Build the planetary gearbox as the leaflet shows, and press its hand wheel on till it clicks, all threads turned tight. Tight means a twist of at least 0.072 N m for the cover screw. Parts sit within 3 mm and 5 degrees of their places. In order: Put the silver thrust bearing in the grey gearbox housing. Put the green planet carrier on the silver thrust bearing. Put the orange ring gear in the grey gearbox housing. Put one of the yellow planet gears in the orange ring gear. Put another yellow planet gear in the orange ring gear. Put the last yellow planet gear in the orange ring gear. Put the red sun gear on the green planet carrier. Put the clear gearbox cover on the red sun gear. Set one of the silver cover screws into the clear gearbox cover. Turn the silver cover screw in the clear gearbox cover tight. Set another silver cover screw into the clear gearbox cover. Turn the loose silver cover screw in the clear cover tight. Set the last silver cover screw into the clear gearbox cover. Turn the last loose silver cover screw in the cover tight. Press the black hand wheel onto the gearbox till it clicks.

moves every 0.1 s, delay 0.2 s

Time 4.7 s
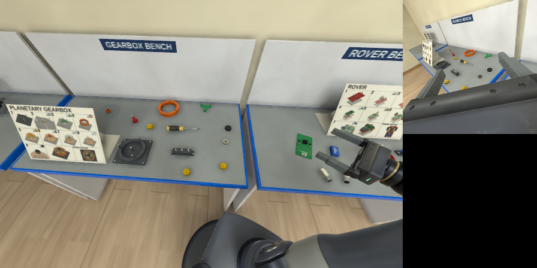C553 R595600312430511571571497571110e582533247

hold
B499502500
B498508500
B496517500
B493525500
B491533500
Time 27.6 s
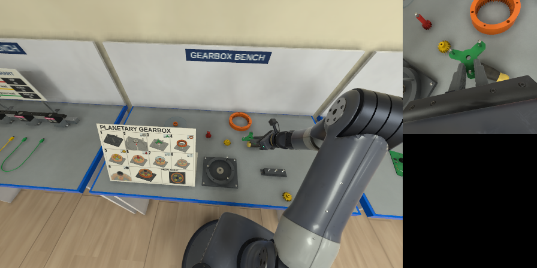C553 R568671366457574551576499565019e577554298

R464496466500480500500
R465497467500480500500
R467497469499481500500
R468498469499481500500
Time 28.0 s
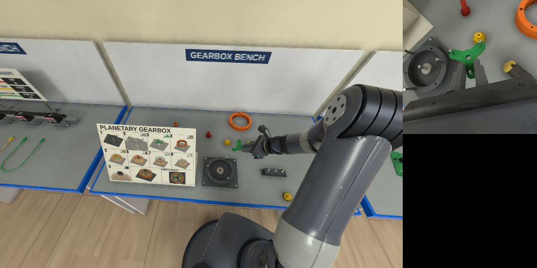C553 R552669352444574537554499584019e572550295

R469499470500482500500
R470500471500482500500
R471502471500481500500
R475506473500483501500
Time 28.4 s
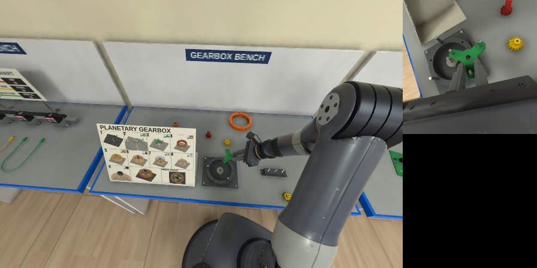C553 R538668339436575520529499596019e567547294

R484512483500489501500
R493516492500495500500
R499510498
R500503499
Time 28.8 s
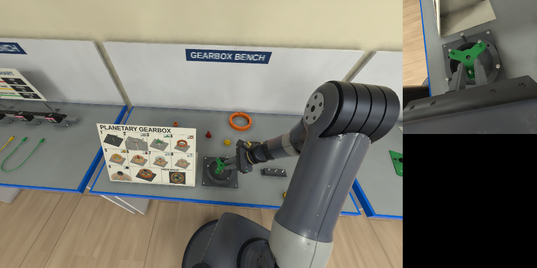C553 R529672330433574506509499600019e562549297

hold
hold
hold
R501501499
R502503498
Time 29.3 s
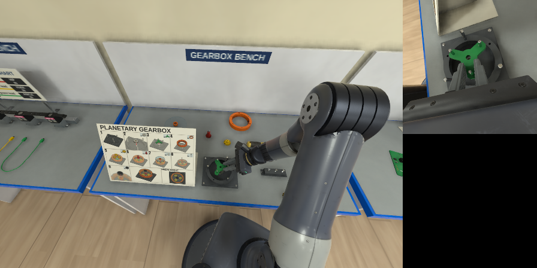C553 R529674330433574506508499600019e562551299

R502504499
R501504499
R500504499
R500505499
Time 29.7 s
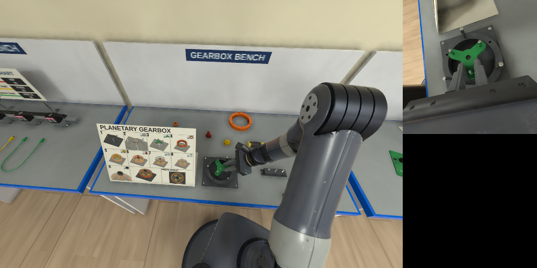C553 R529676330433574506508499600019e563552300

R500505499
R501504499
R501504499
R500505500
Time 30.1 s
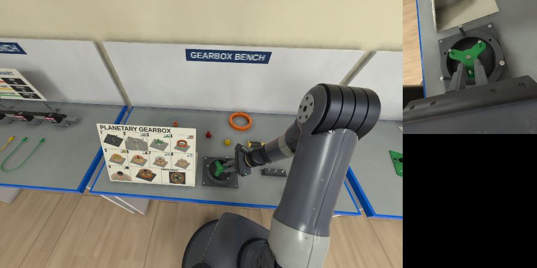C553 R529678329433574506508499600019e563553301

R500505499
R500504499
R501504499
R500504499
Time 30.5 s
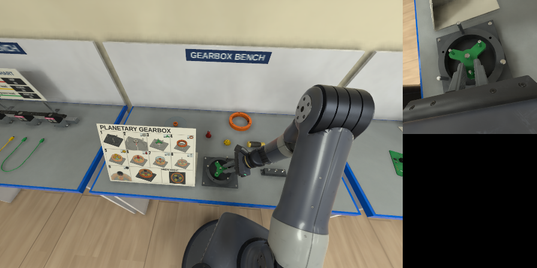C553 R529680329433574506508499600019e564555303

R500504499
R500504499
hold
hold
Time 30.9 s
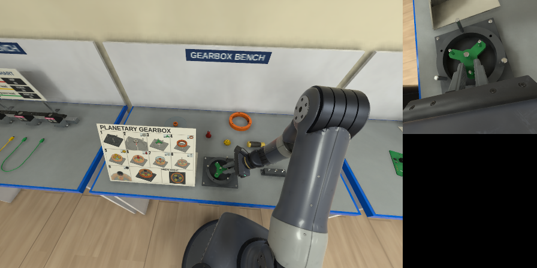C553 R529682330433574506508499600019e564557305

R500499499500500500500
hold
hold
hold
R500500499500500500510
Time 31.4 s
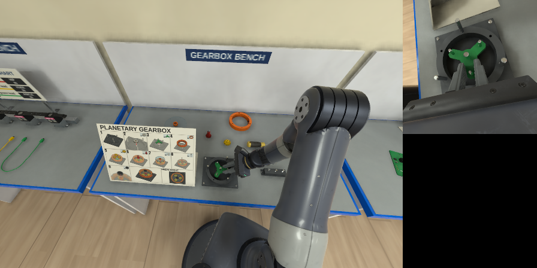C553 R529682330433574506508499600019e564557305

R500500499500500500505
hold
hold
hold
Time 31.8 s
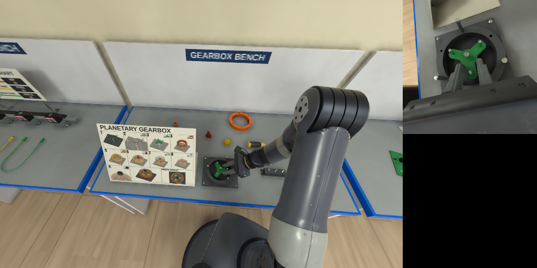C553 R529682330433574506508500600024e564557305

hold
R501491499
R501482500500501499510
R503471503500502499500
R506465509500504500500
R513472522500510501500
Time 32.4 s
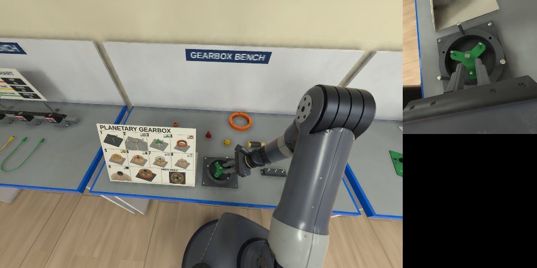C553 R529679330433574506509500600026e563554302

R519485534500515501500
R522493540500517501500
R524495543501518501500
R525497543501518500500
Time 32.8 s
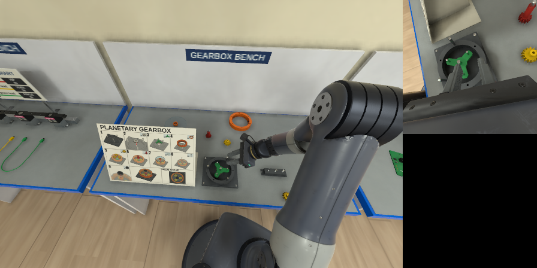C553 R535668339435574515523500597034e564548295

R526499544501518500500
R527500545501518501500
R527501546501518501500
R527502545501518500500
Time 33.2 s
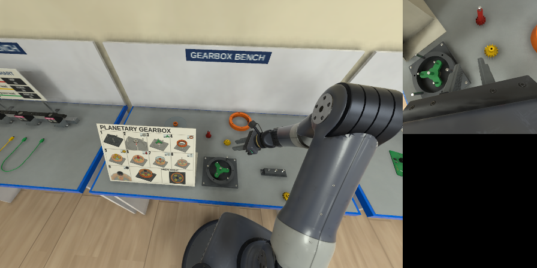C553 R545667358441574532548500588034e568551298

R528503546501517500500
R528504546501517500500
R528506545501516500500
R527507545501516500500
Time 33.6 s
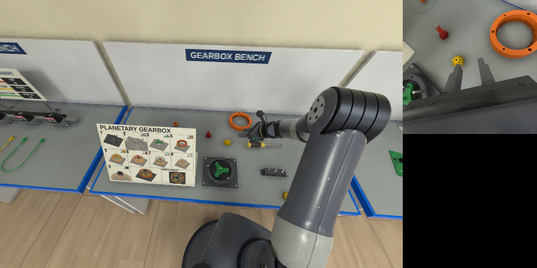C553 R557668379451573547569500572034e571557303

R528509545501516500500
R526509541501515500500
R524509538501514500500
R518507529501510500500
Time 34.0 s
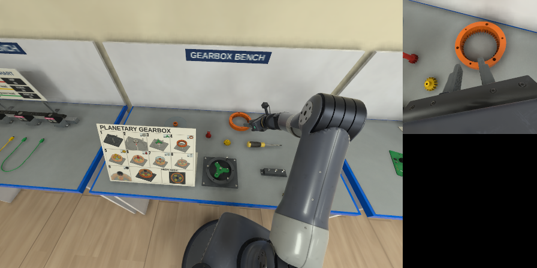C553 R566669399462573557583500555034e571564310

R512505519500507500500
R506502509
hold
hold
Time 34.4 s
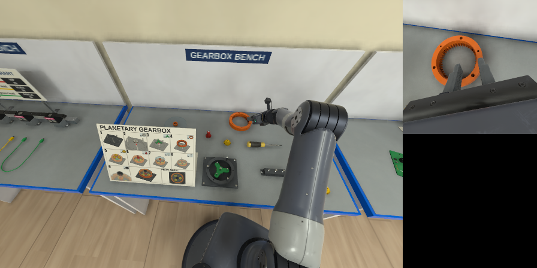C553 R574673412471572563591500541034e572573315

hold
R503503499500507500500
R505506500499513500500
R505510502498515499500
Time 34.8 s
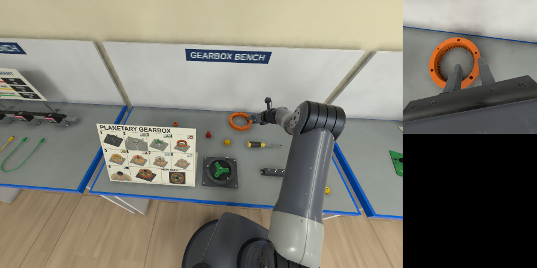C553 R575673413473572563592500539034e572573316

R505512505499515499500
R502514509499510500500
R499514512
R498513511
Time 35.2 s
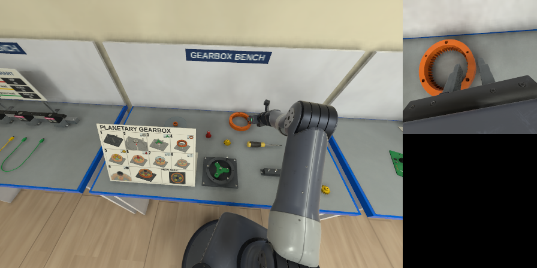C553 R577678415487574566598500519034e569574317

R499509507
R500504503
hold
hold
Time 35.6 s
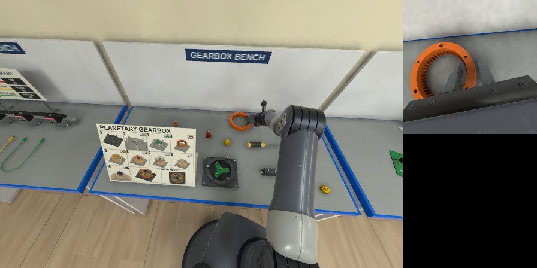C553 R576684419488574566598500518034e568581321

R500499499500500500473
hold
hold
hold
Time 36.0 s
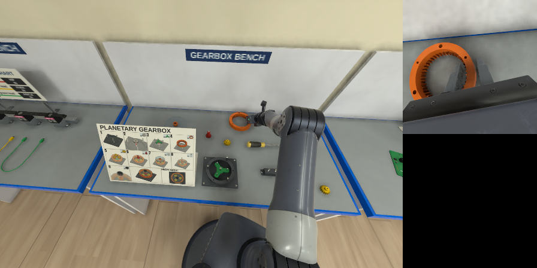C553 R576684420488574566598500518026e568582321

hold
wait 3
R499489497500499500500
R496480493500497500500
R487475483501492500500
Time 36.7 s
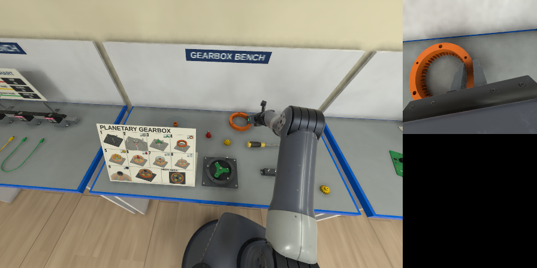C553 R576684420488574566598500518015e568582321

R478476473500486500500
R473479467500482500500
R472484465500481501500
R472487466500481501500
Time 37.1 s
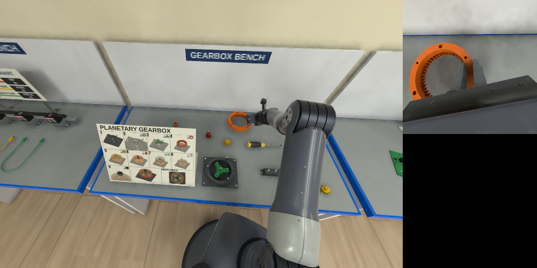C553 R571675413481574564596499529015e567572316

R472487466500481501500
R473488466500481500500
R473489465500480500500
R473490465499480500500
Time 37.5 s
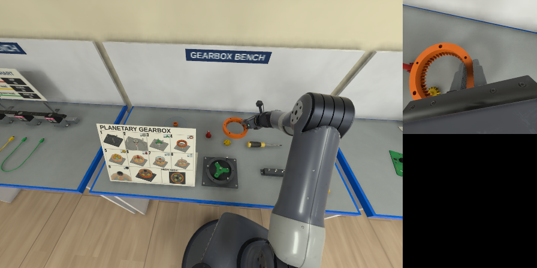C553 R559669399464574557584499555015e566562310

R474491466499481501500
R474493466500481501500
R475494466500481500500
R475495466499480500500
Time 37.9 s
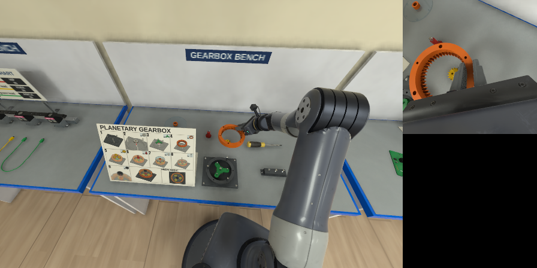C553 R551667384450575544566499575015e566558305

R476497467499480500500
R476498467500481500500
R477499467500481501500
R477499468499481501500
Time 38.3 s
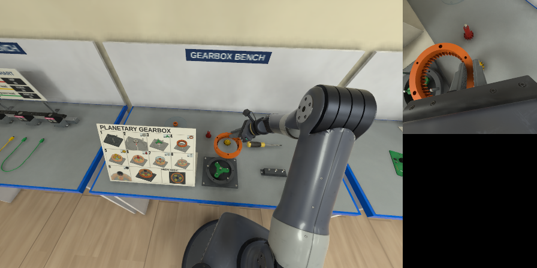C553 R540666370440575528541499591015e564555303

R478499469499481500500
R479499469500481500500
R481500470500482500500
R484502475499485500500
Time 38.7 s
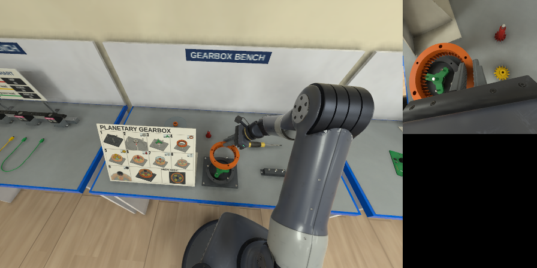C553 R529665356434575510514499599015e560553302

R489504483499490500500
R495503491500495500500
R499501496500498500500
hold
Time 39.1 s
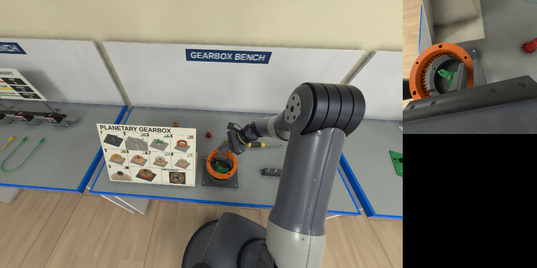C553 R522667346434575495492500600015e556553302

hold
hold
R502500499499501501500
R502502499
R502504499499501501500
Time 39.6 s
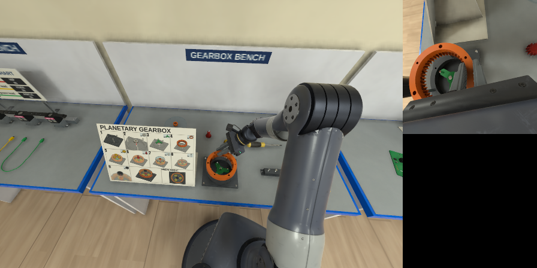C553 R522667345434575494490500599015e556553302

R501504499
R501504499
R501504499
R501504499
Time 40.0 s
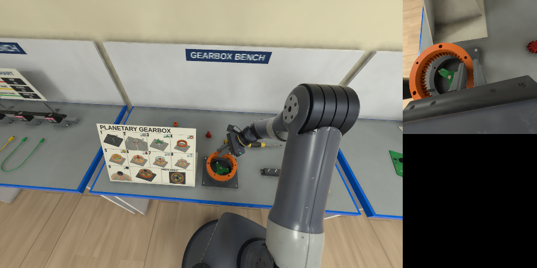C553 R523669346433574494491501600015e557554304

R501504499
R501504499
R501504499
R501504499
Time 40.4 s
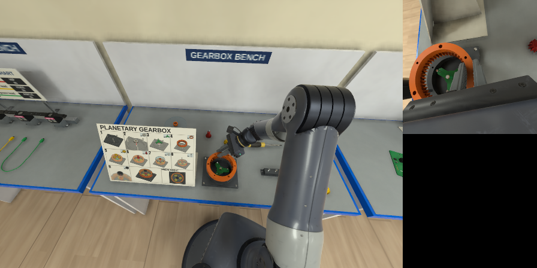C553 R523671346433574494491501600015e557556305

R501504499
R501505499
R501504499
R501504499
